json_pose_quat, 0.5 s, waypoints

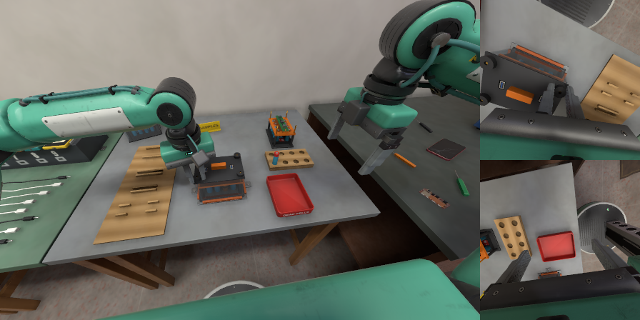R 372 -297 215, 0 0 -100, -100 0 0, 110. L 427 63 118, 1 0 -100, -24 97 0, 20. Base. Head -8 45. Camera 134 -13 457, 70 -10 -70, -14 -99 0
{"right": {"position": [0.372, -0.297, 0.215], "rotation": [0.003, 0.707, -0.707, 0.000], "gripper": 0.110}, "left": {"position": [0.427, 0.063, 0.118], "rotation": [0.003, -0.119, 0.993, -0.002], "gripper": 0.020}, "base": [0.000, 0.000, 0.000], "head": [-0.144, 0.779]}

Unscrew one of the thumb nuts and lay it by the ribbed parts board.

{"left": {"rotation": [0.000, -0.654, 0.756, -0.004], "gripper": 0.000}, "head": [-0.142, 0.779]}
